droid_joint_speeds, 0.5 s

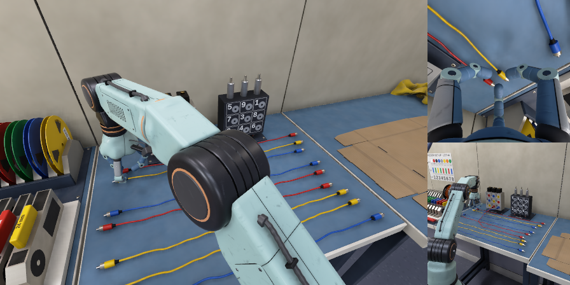R joints -27 38 46 -3 82 -82, 565 291 38, 0 6 -100, -32 95 6, 27, tips 0 -22 133, 18 11 132, -19 11 133. Torso joints 107. Base. Head -18 38. Camera 77 184 488, 75 -24 -62, -31 -95 0

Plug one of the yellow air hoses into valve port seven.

[0.00, 0.03, 0.04, -0.01, -0.06, -0.03, 0.81, 0.000, 0.000, 0.000, 0.000, 0.000, 0.000, 0.000, 0.000, 0.000, 0.000, 0.000, 0.000, 0.000, 0.00, 0.00]
